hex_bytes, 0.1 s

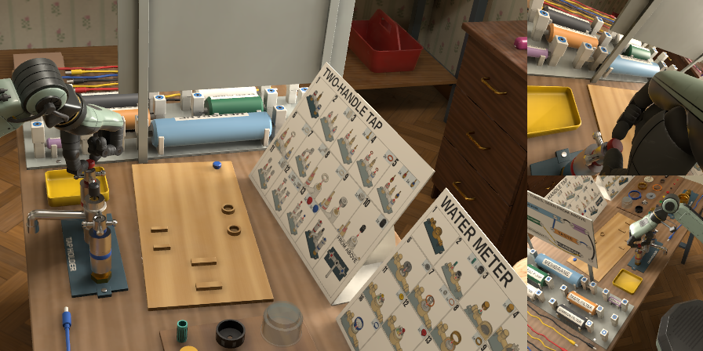R -244 785 1180, 3 100 5, 47 -5 88, 5, tips 22 37 129, 24 70 131, 8 52 80, -14 49 72. Base. Camera 929, 5 55 83, 100 -9 0

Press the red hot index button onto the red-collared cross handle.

7FD804818800800800FFF80080080080A7F17F1800800800800800800800800800
